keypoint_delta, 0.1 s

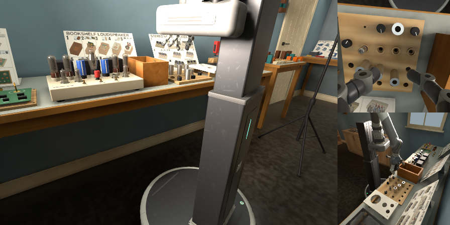R 88 64 1139, 0 100 -1, -80 -1 -59, 45, tips 0 -35 176, 30 124 158, 0 33 178, -30 124 157. Base. Camera 1086, 1 41 91, 100 -4 0

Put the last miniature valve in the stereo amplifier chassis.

R544503531505500503495501502t500500500i500501499m500500500r500500500 B500500500
